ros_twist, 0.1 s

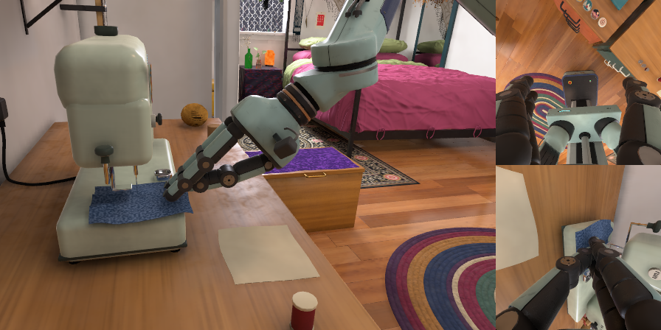R 297 -721 84, 47 -56 -68, 45 -51 73, 0, tips 0 25 174, 15 29 192, -15 27 192. L 528 -6 372, 0 0 -100, 0 -100 0, 152, tips 0 92 177, 15 -91 178, -15 -91 178. Camera 690 -418 320, -81 -46 -36, -50 86 4

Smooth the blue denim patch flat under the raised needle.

right_twist: {linear: {x: 0.003, y: 0.007, z: -0.025}, angular: {x: 0.00, y: 0.00, z: 0.00}}
right_gripper: {position: 0.000}
right_thumb: {thumb_x: 0.000, thumb_y: 0.000, thumb_z: 0.000}
right_index: {index_x: 0.000, index_y: 0.000, index_z: 0.000}
right_middle: {middle_x: 0.000, middle_y: 0.019, middle_z: 0.000}
left_twist: {linear: {x: 0.000, y: 0.000, z: 0.000}, angular: {x: 0.00, y: 0.00, z: 0.00}}
left_gripper: {position: 0.152}
left_thumb: {thumb_x: 0.000, thumb_y: 0.000, thumb_z: 0.000}
left_index: {index_x: 0.000, index_y: 0.000, index_z: 0.000}
left_middle: {middle_x: 0.000, middle_y: 0.000, middle_z: 0.000}
